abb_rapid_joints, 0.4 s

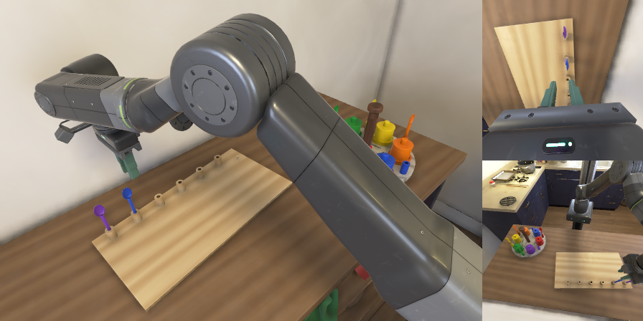R joints -29 59 37 0 83 105, 702 279 177, -1 -1 -100, 97 24 -1, 24. Torso joints 503. Base. Camera 99 313 631, 68 -36 -64, -52 -85 -7
MoveAbsJ [-28.9,59.5,37.4,-0.2,83.4,105.1], vmax, fine, tool0;
g_MoveTo 24.2;
Set_torso [503.2];
Set_base [0.0,0.0,0.0];

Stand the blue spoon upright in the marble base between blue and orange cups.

MoveAbsJ [-30.7,63.5,33.7,-0.3,82.6,106.4], vmax, fine, tool0;
Set_base [-0.1,0.1,0.0];
